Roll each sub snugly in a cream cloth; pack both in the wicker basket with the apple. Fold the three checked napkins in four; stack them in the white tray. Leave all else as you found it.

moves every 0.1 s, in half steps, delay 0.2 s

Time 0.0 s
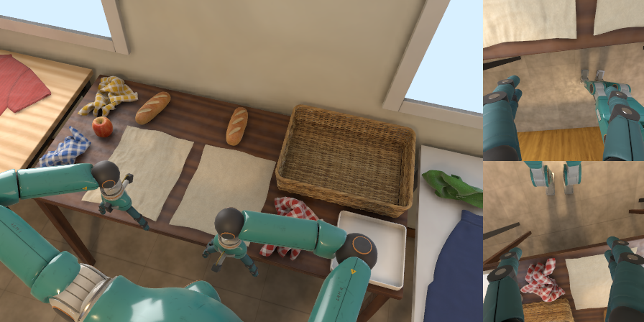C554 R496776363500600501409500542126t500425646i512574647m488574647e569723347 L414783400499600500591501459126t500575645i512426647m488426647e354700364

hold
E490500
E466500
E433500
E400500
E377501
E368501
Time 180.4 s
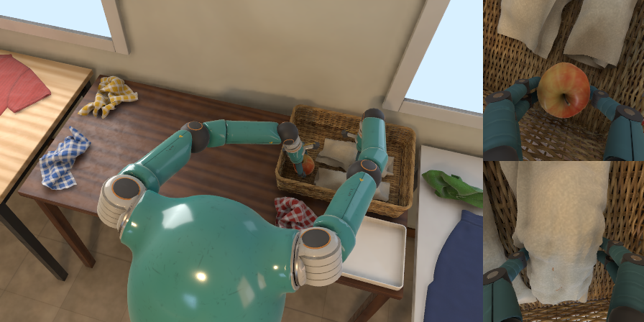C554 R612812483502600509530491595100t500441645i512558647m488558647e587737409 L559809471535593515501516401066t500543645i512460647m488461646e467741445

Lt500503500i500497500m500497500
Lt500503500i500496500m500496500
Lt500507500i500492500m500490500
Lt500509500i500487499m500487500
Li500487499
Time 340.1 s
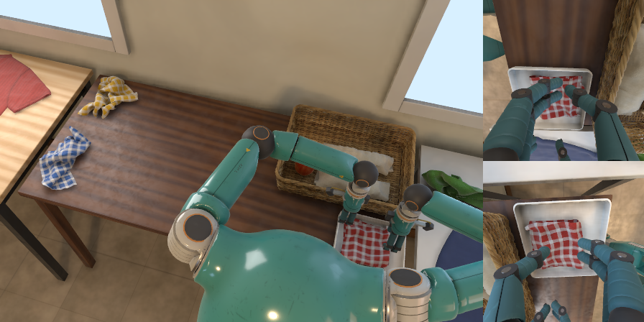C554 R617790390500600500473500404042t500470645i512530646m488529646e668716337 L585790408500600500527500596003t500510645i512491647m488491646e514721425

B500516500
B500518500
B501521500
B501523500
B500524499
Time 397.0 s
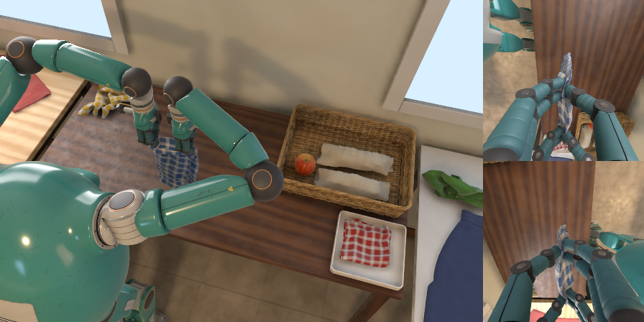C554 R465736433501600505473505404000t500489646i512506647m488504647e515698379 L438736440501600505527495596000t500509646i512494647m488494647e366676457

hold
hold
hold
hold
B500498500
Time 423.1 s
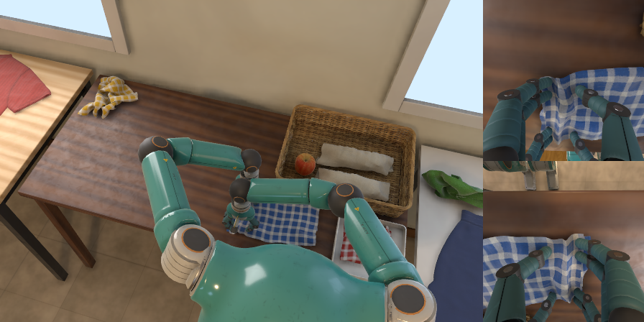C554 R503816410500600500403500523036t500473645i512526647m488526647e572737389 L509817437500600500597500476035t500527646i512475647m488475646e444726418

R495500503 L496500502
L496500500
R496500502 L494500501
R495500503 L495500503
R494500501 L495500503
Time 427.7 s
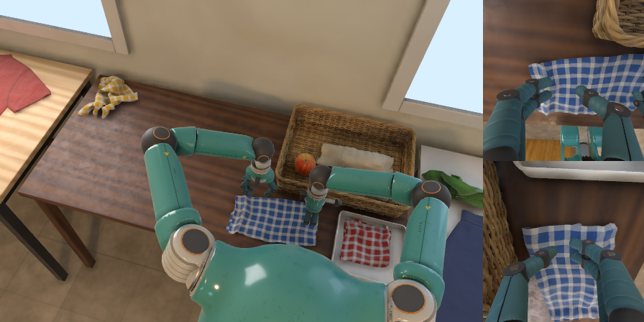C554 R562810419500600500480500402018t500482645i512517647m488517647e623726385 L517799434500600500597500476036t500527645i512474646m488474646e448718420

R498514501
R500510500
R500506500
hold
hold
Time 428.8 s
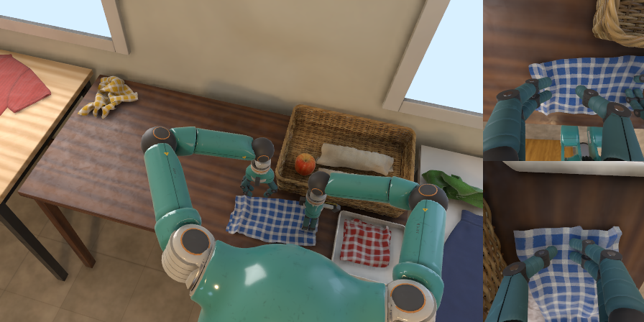C554 R561816417500600500479500402018t500482645i512517647m488517647e622729385 L517799434500600500597500476036t500527645i512474646m488474646e448718420

R494500474500508500500
R493500475500508500500
R492500473500508500500
R492500473500510500500
R493500475500510500500
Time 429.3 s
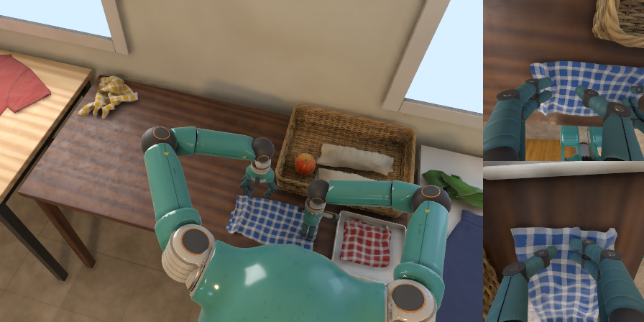C554 R560816410500600500472500404018t500482645i512517647m488517647e624730384 L517799434500600500597500476036t500527645i512474646m488474646e448718420

R493500475500508500500
R494500478500506500500e499496503
R497500484500506500500
hold
hold
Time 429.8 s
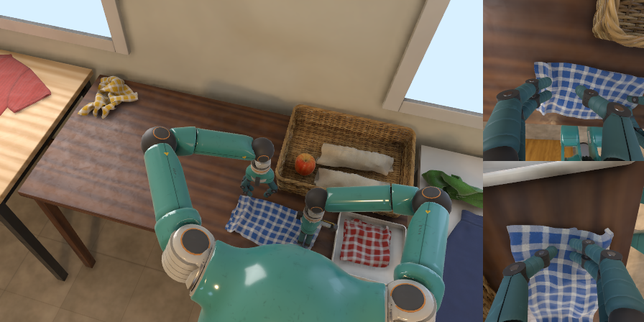C554 R558816403500600500465500406018t500482645i512517647m488517647e624730384 L517799434500600500597500476036t500527645i512474646m488474646e448718420

hold
hold
R500496500t500505500i500495500m500494500
R500494500
R500488500t500505500i500494500
R500484500i500498500m500499500
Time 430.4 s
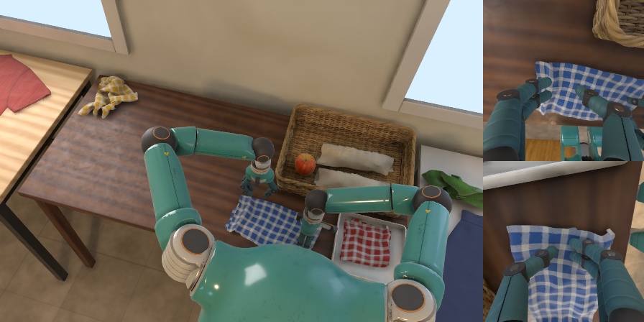C554 R558816402500600500463500407017t500482645i512516647m488516647e625730384 L517798434500600500597500476036t500527645i512474646m488474646e447718420

R498476496t500508497i500493497m500493497
R497472488t500502500i500498500m500498500
R494474478t500505498i500495498m500495498
R491480471t500508496i500493497m500493497
R489490463t500499501i500501501m500501501
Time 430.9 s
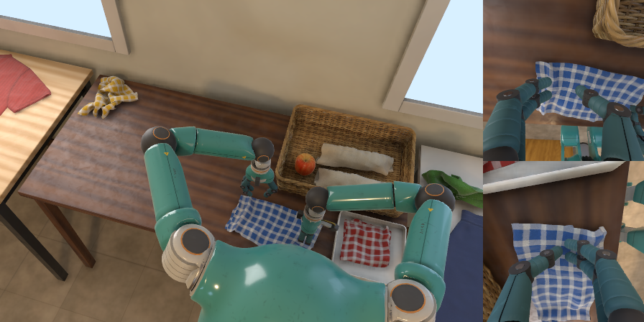C554 R557811402500600501463501407002t500490644i512510646m488509646e625727384 L517799434500600500597500476036t500527645i512474646m488474646e447718420

R489500457
R489508457m500504502
R491510462498500501500
R494514474
R495518485
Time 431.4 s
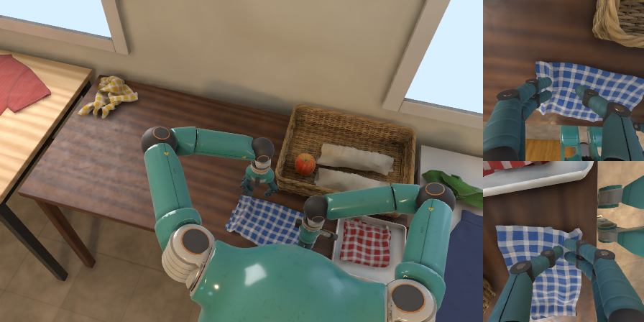C554 R555809391500600501463501407001t500491645i512509647m488509647e625727384 L517799434500600500597500476036t500527645i512474646m488474646e448718420

R498520490
R500518496
R499516498
R500514500
R500512500
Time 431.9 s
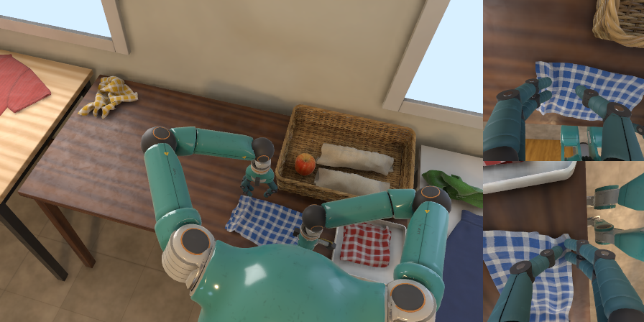C554 R554813387500600500463500407002t500490645i512509647m488509647e624731384 L517799434500600500597500476036t500527645i512474646m488474646e448718420

R500510500
R500508500
hold
hold
R500500500
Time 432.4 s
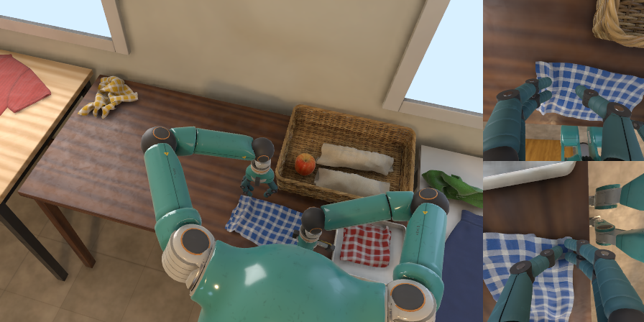C554 R554816387500600500463500407002t500490645i512509647m488509647e624733384 L517798434500600500597500476036t500527645i512474646m488474646e448718420

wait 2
R502500504
R503500507
R505500511
R506500513
R507500515
R507500515
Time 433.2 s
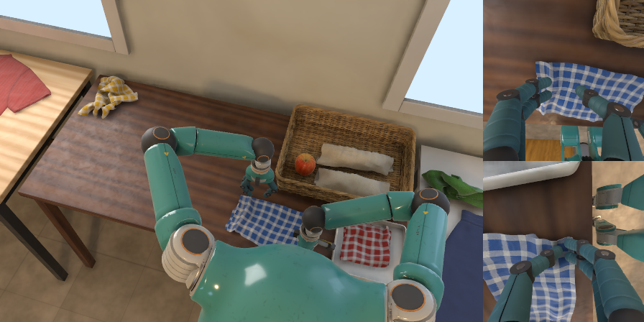C554 R554816388500600500463500407002t500490645i512509647m488509647e624732384 L517799434500600500597500476036t500527645i512474646m488474646e447718420

R507500515500498500500
R506500513
R507500515500496500500
R509500514
R507500510500496500500
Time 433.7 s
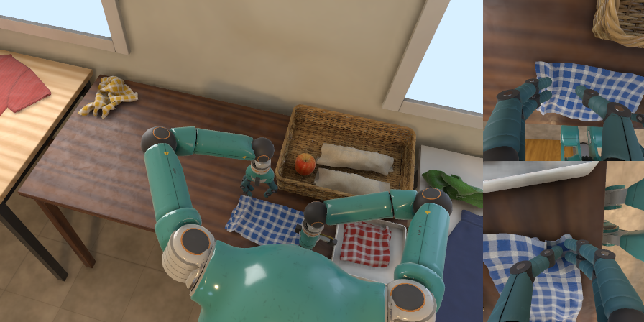C554 R556816392500600500464500407002t500490645i512509647m488509647e625732383 L517799434500600500597500476036t500527645i512474646m488474646e448718420

R505500506
hold
R501500502
hold
hold
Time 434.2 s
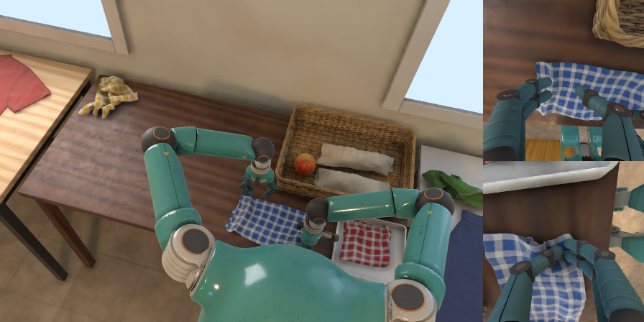C554 R558816394500600500467500406002t500490645i512509647m488509647e626731383 L517798434500600500597500476036t500527645i512474646m488474646e448718420

R499498498504500498500
R499498498507500497500
R499498498512500497500
R499500498514500496500
R499500498515500495500
R499498498515500495500e491496504
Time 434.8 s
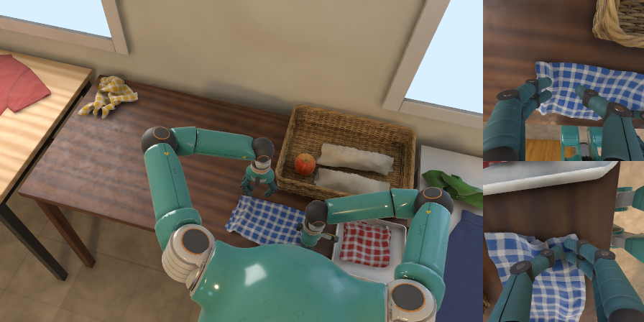C554 R557816394502600505467505406002t500490645i512509647m488509647e626731383 L517799434500600500597500476036t500527645i512474646m488474646e448718420

R498498496516500497500
R499498498514500498500
R500502500508500498500
R502500504
R503500507 L500500500
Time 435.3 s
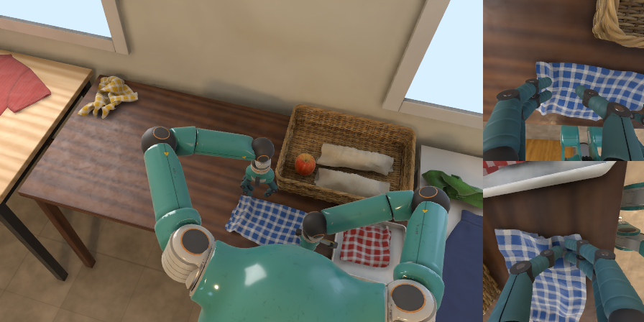C554 R557816394505598518467518407002t500490645i512509647m488509647e624731384 L517798434500600500597500476036t500527645i512474646m488474646e448718420

R505500511
R506500513
R506500513
R504500514
R502500510
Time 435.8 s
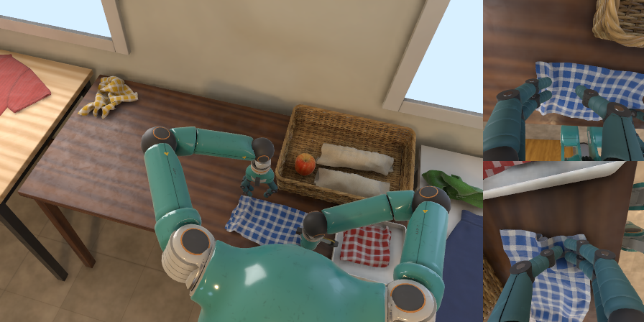C554 R558816396505598520467521408002t500490645i512509647m488509647e624730384 L517799434500600500597500476036t500527645i512474646m488474646e448718420

R503500505
hold
hold
hold
R500500500498500501500
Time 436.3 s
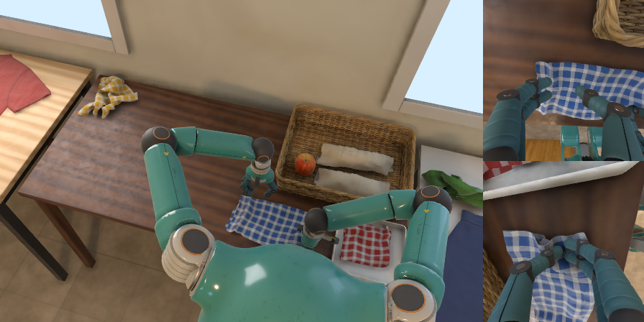C554 R559816398505598520467521408002t500490645i512509647m488509647e625730384 L517799434500600500597500476036t500527645i512474646m488474646e448718420

R499500503494500501500
R501500506490500502500
R501500506488500503500
R502502508486500504500
R501502506486500504500
R501502506490500502500
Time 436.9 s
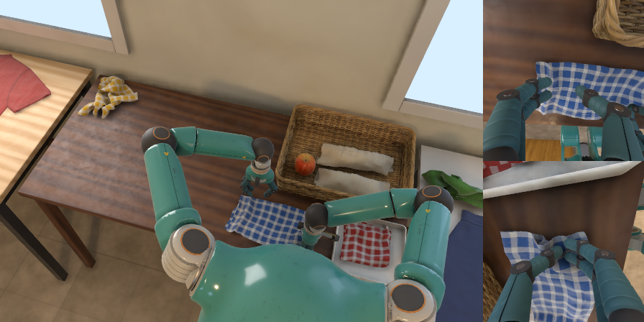C554 R559816399504599514467514407002t500490645i512509647m488509647e625729384 L517799434500600500597500476036t500527645i512474646m488474646e448718420

R500500504492500502500
hold
R500500500
hold
hold
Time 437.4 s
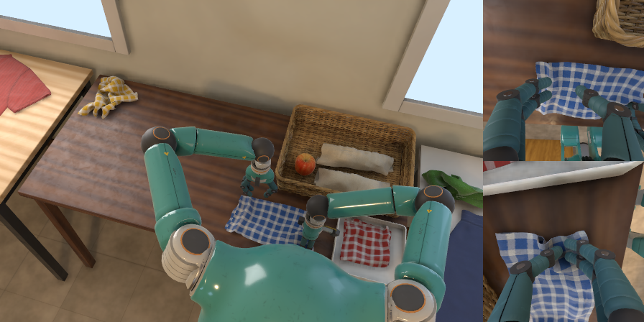C554 R559816400502600505466505406002t500490645i512509647m488509647e626729383 L517799434500600500597500476036t500527645i512474646m488474646e448718420

R501500502t500491500i500508500m500509500
R503500505t500483500i500517500m500517500
R503500507t500476500i500524500m500524500
R501500506t500473500i500528500m500528500
R501500506t500471500i500528500m500528500
R503500505t500474499i500526499m500522500
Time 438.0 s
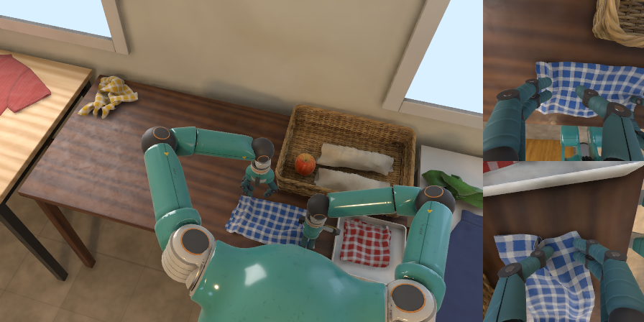C554 R560816401502600505466505406037t500472645i512526647m488526647e626729383 L517799434500600500597500476036t500527645i512474646m488474646e448718420

R503500505t500483499i500516499m500518499
R503500505t500495499i500506499m500512498
R501500506t500502501i500499500m500508499
R501500506t500504501i500497500m500499500
R503500505498500501500m500495501
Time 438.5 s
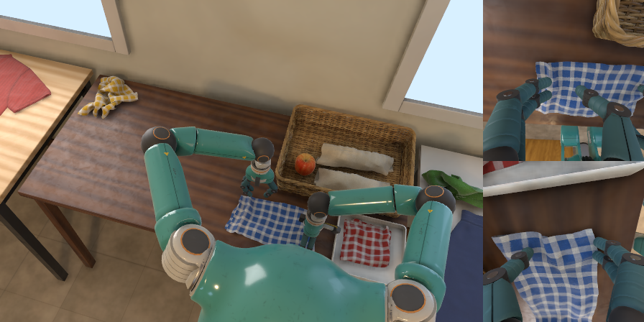C554 R560816403501600505466505406092t500445645i512553646m488555646e626728383 L517799434500600500597500476036t500527645i512474646m488474646e448718420

R503500505t500502500
R503500505
R503500505t500502500i500496500m500497500
R503500507t500508500i500492500m500493500
R503500507t500499500i500498500m500498500
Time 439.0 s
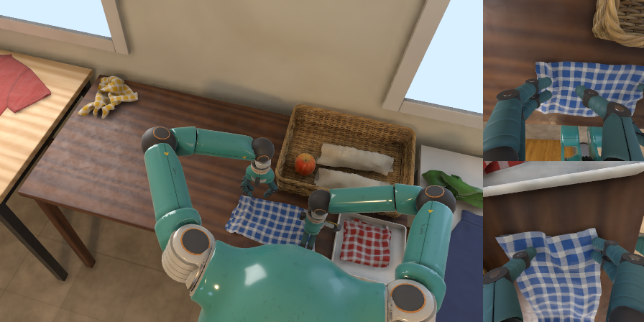C554 R561816404501600504466504406085t500449646i512551646m488551647e626728383 L517799434500600500597500476036t500527645i512474646m488474646e448718420

R503500505t500498500i500502500m500501500
R501500506
R501500506i500503500
R503500505
R503500505
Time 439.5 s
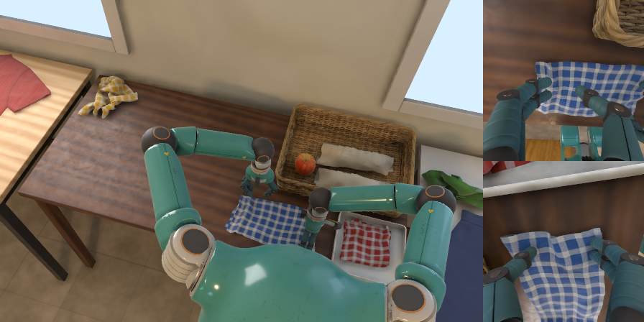C554 R561816406501600504466504406083t500449646i512549646m488549647e626728383 L517799434500600500597500476036t500527645i512474646m488474646e448718420

R503500505
R503500505
R503500505498500501500
R502500508
R501500506
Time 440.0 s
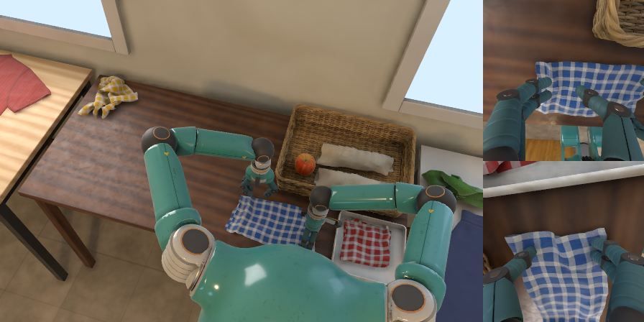C554 R562816407501600504466504406084t500449646i512549646m488550646e626728383 L517799434500600500597500476036t500527645i512474646m488474646e448718420

R503500505
R503500505
R503500505
R501500506
hold
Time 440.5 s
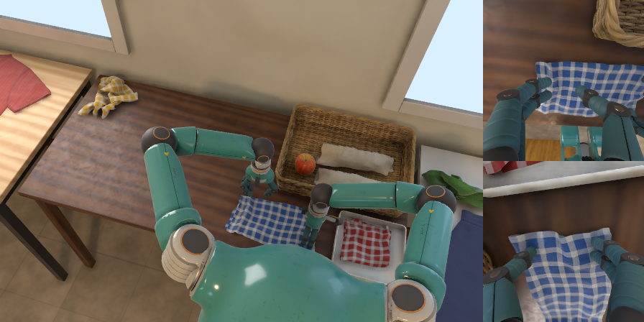C554 R562816409501600503466503406084t500449646i512549646m488550646e626728383 L517799434500600500597500476036t500527645i512474646m488474646e448718420

hold
hold
R500494500
R500488500
R502484499
R502484499
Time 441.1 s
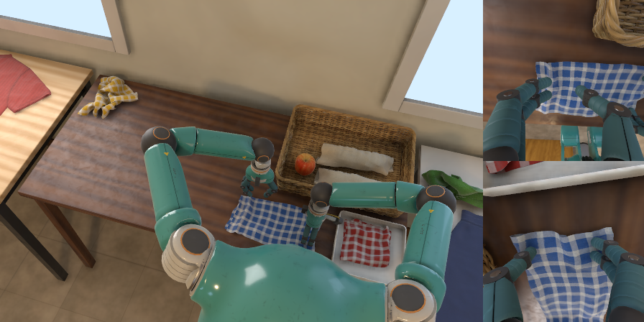C554 R562816410501600503466503406084t500449646i512549646m488550646e626728383 L517799434500600500597500476036t500527645i512474646m488474646e448718420

R501490502
hold
R500500500
hold
Rt500506500i500495500m500496500
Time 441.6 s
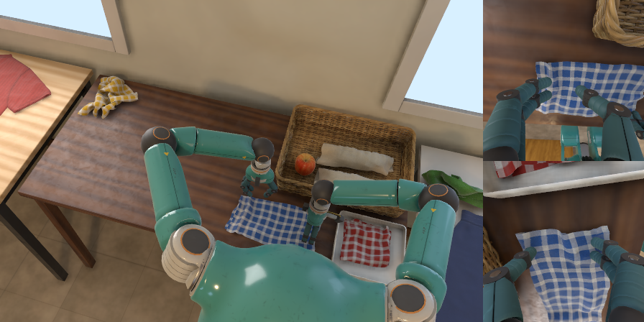C554 R563812410501600503466503406084t500449646i512549646m488550646e627726383 L517799434500600500597500476036t500527645i512474646m488474646e448718420

R499496498t500513500i500488500m500488500
R497494495i500488500m500488500
R497492493i500488500m500488500
R495492489t500505500i500488500m500488500
R495490489t500511500i500488500m500488500
R496492486t500512500i500488500m500488500
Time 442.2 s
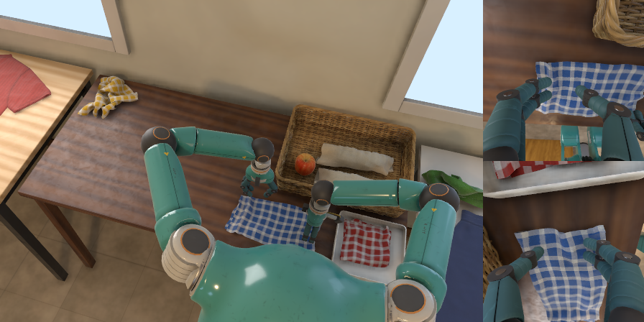C554 R562811408501600503467503406059t500461646i512537646m488537647e627725383 L517799434500600500597500476036t500527645i512474646m488474646e448718420

R496494486t500512500i500488500m500488500e497490504
R496496486t500513500i500488500m500488500
R494498487500498500500t500505500i500499500m500499500
R494498487t500509497i500494498m500494498
R492500484500498500500t500504500i500497500m500496500
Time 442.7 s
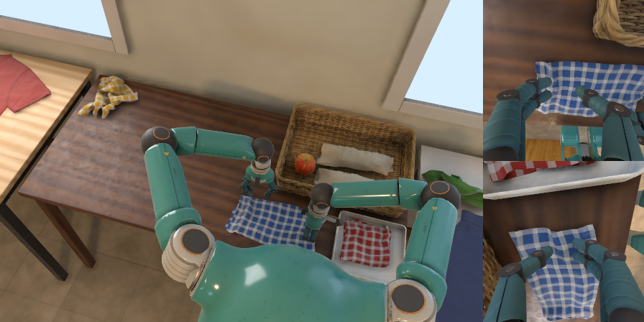C554 R561809405501600503467503406025t500477646i512519647m488520647e627724383 L517799434500600500597500476036t500527645i512474646m488474646e448718420

R493502481502496499500t500507498i500494499m500494499
R493502481t500514495i500489497m500489497
R493502481500496500500t500501501i500499501m500498501
R494502483500496500500t500504499i500497499m500497499
R496504482t500494503i500504502m500504502
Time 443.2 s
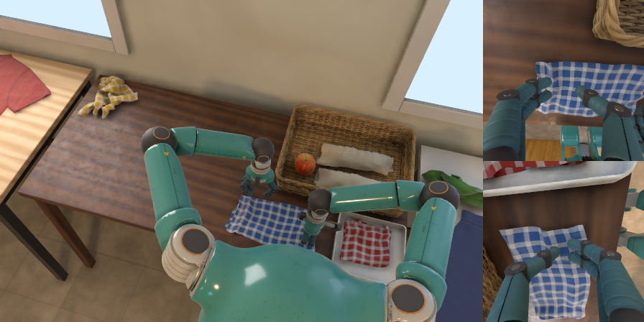C554 R559809400501600505469505405006t500489642i512512645m488512645e627724384 L517799434500600500597500476036t500527645i512474646m488474646e447718420

R495504485502498499500
R497504488502496499500
R497502493t500498501
R498504496502498499500
R499508498
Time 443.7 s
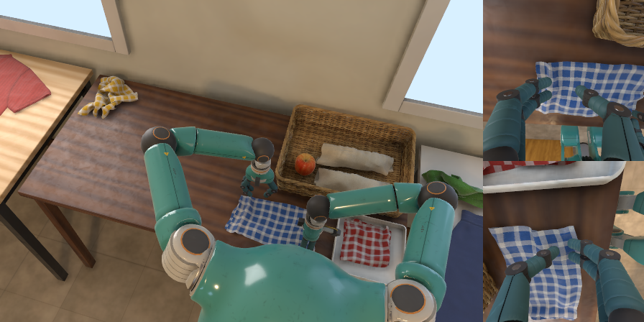C554 R558810397501600505472506404013t500485645i512514646m488515646e626725384 L517799434500600500597500476036t500527645i512474646m488474646e447718420

R499512498
R500514500
R500514500
R500512500
R500512500
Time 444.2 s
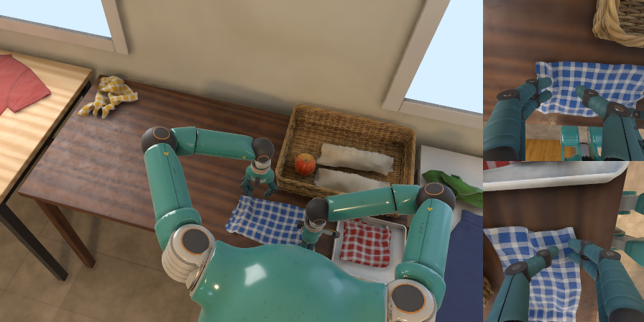C554 R558813396502600506473506404014t500484646i512515646m488515646e625726384 L517799434500600500597500476036t500527645i512474646m488474646e447718420

R500510500
R500508500
R500506500
R500504500
R500502500
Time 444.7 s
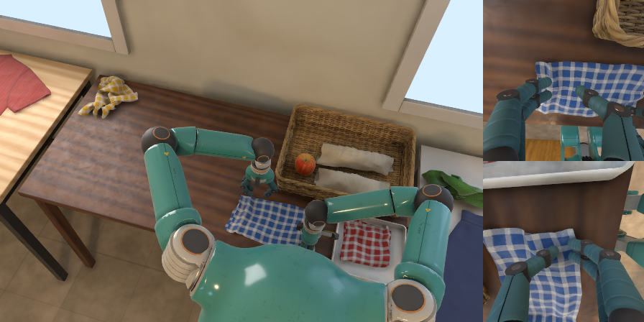C554 R558816396502600506473506404014t500484646i512515646m488515646e625728384 L517799434500600500597500476036t500527645i512474646m488474646e447718420

hold
hold
R502500504
R503500505
R502500510
R503500512
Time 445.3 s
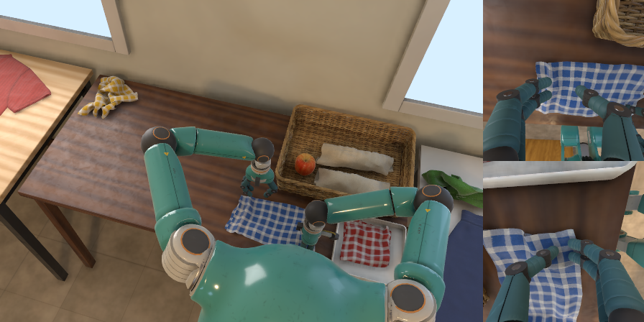C554 R558816397502600506473507404014t500484646i512515646m488515646e625729384 L517799434500600500597500476036t500527645i512474646m488474646e447718420

R504500514
R504500514
R504500514
R504500514
R503500512
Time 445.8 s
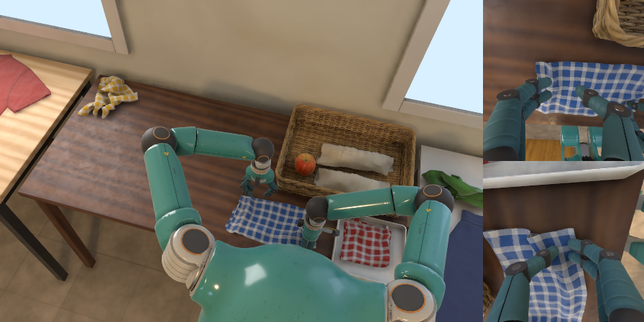C554 R559816400502600506473506404014t500484646i512515646m488515647e625728384 L517799434500600500597500476036t500527645i512474646m488474646e447718420

R502500508
hold
hold
R500500500
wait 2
R501500502
R502500504
R501500506
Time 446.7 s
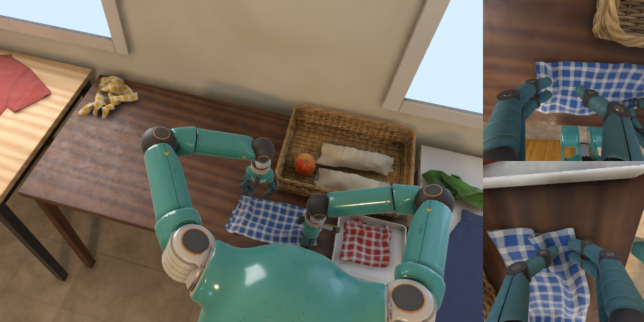C554 R559816402502600506473506404014t500484646i512515646m488515647e625728384 L517799434500600500597500476036t500527645i512474646m488474646e447718420

R501500506
hold
R501500502
hold
hold
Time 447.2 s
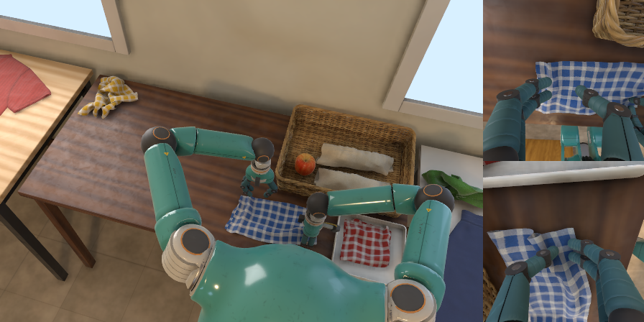C554 R560816403501600506473506404014t500484646i512515646m488515647e625728384 L517799434500600500597500476036t500527645i512474646m488474646e447718420

R500496500
R500490500
R500484500
R500480500
R500486500
hold
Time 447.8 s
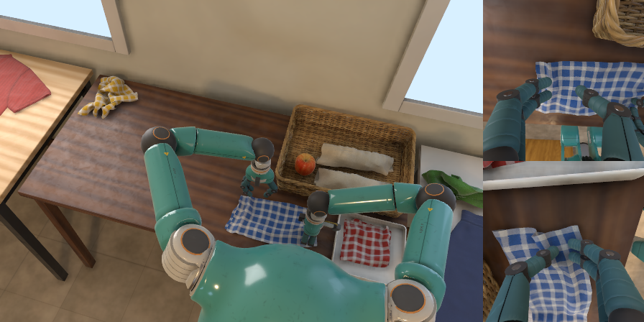C554 R560814403502600506473506404014t500484646i512515646m488515647e626727384 L517799434500600500597500476036t500527645i512474646m488474646e447718420

hold
R500496500t500496500i500504500m500504500
R501490502t500487500i500513500m500513500
R500484504t500479500i500521500m500520500
R501482506
R503484507m500511500
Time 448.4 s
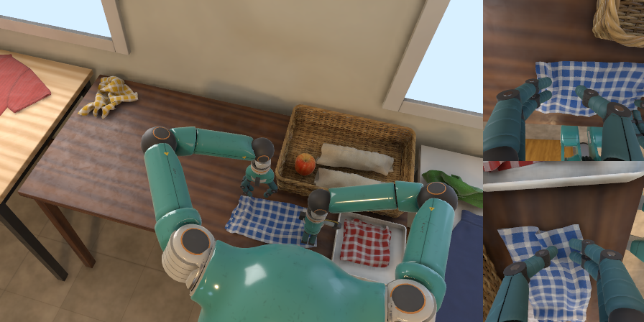C554 R560811403501600506473506404021t500480646i512518646m488519647e626725384 L517799434500600500597500476036t500527645i512474646m488474646e448718420

R503490507497498499500
R503496512t500499500
R502500514498498501500
R505502515496498502500
R506502517496498502500
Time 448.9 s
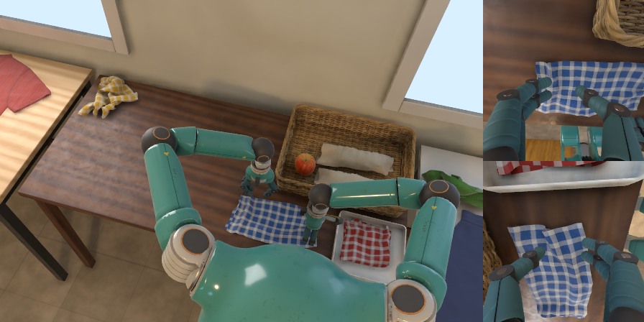C554 R560808405502600505474506404055t500463646i512536647m488535647e626723384 L517799434500600500597500476036t500527645i512474646m488474646e447718420

R506500517496498502500
R505500515496498500500
R503502512
R502504508498498501500
R502508504498498501500
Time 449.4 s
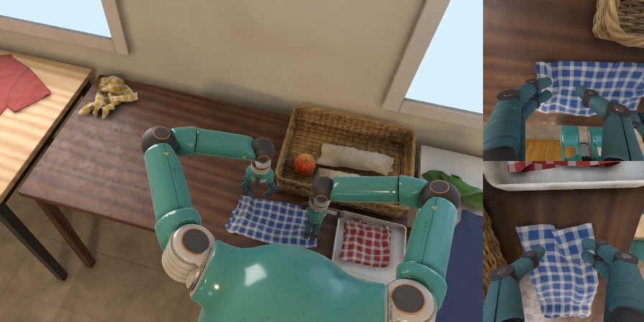C554 R562808410500600502475502403056t500463646i512536647m488535647e626723384 L517799434500600500597500476036t500527645i512474646m488474646e447718420

R501512502
R500520500
R500524500
R500522500
R500516500
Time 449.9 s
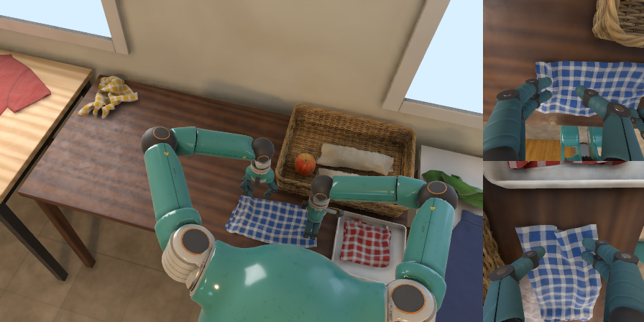C554 R562811411500600500476500403056t500463646i512536647m488535647e626725384 L517799434500600500597500476036t500527645i512474646m488474646e448718420

R500512500
R500510500e496500502
R500508500
hold
hold
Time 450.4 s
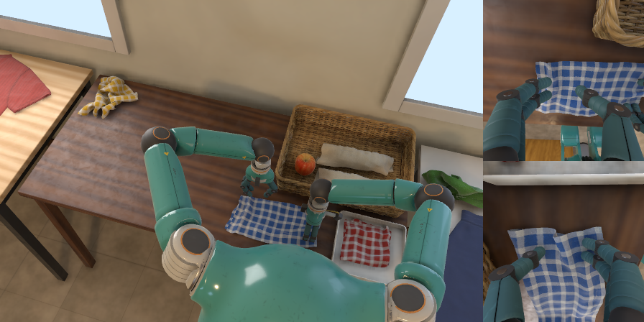C554 R562816411500600500476500403056t500463646i512536647m488535647e625727384 L517799434500600500597500476036t500527645i512474646m488474646e447718420

hold
R500502500498500501500
R500502500496500502500
hold
hold
R501500502t500496500i500504500m500505500
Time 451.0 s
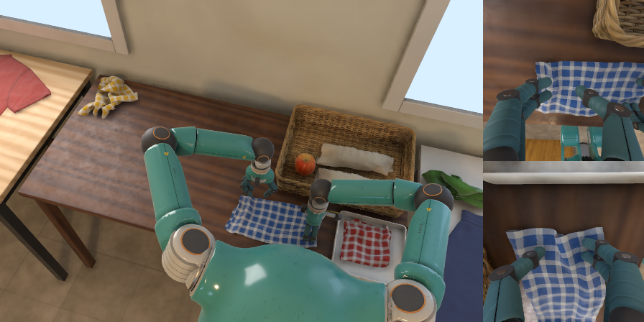C554 R562816411500600499477499403056t500463646i512536647m488535647e625728384 L517799434500600500597500476036t500527645i512474646m488474646e448718420

R503500505t500488500i500510500m500511500
R502500508t500486499i500510500
R501502506t500487499
R501502506t500496500
R503500505t500501500
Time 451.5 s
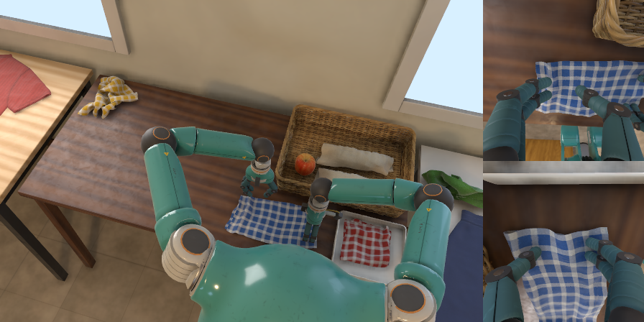C554 R562816412500600499476499403072t500454646i512543647m488543647e625728384 L517799434500600500597500476036t500527645i512474646m488474646e448718420

R503500505t500504500
R503500505t500503500
R500500504
hold
hold
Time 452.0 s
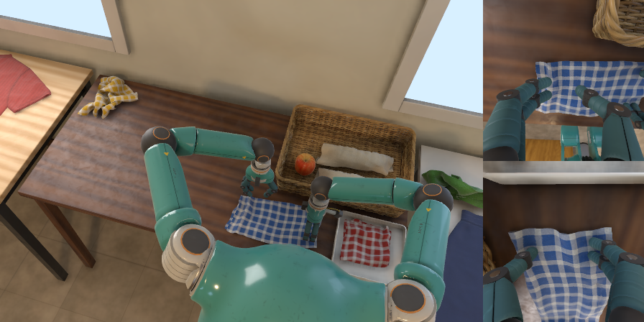C554 R563816413500600499476499403078t500451645i512546647m488546647e625728384 L517799434500600500597500476036t500527645i512474646m488474646e448718420

hold
R497500495
R497500488500502500500
R495500480500506500500
R493500477500508500500
R493500475500508500500
